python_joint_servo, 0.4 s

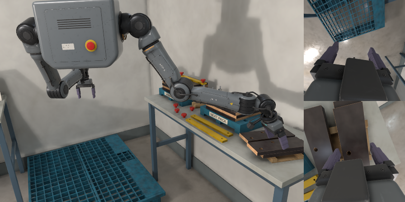R joints -4 27 109 60 -18 -64 -13, -52 -856 926, 9 -41 -91, -98 -21 0, 94. L joints 17 -1 -5 86 3 -102 2, 525 213 977, 0 0 -100, 0 -100 0, 94. Torso joints 612. Base. Camera -1071 -361 1501, 94 7 -34, 6 -100 -5
right.servo_j([-0.074, 0.466, 1.910, 1.045, -0.311, -1.120, -0.220])
right.gripper.move(0.094)
left.servo_j([0.288, -0.013, -0.082, 1.498, 0.055, -1.787, 0.028])
left.gripper.move(0.094)
torso.move(0.612)
base.move(0.000, 0.000, 0.000)

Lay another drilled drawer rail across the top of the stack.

right.servo_j([-0.090, 0.486, 1.899, 0.959, -0.291, -1.052, -0.230])
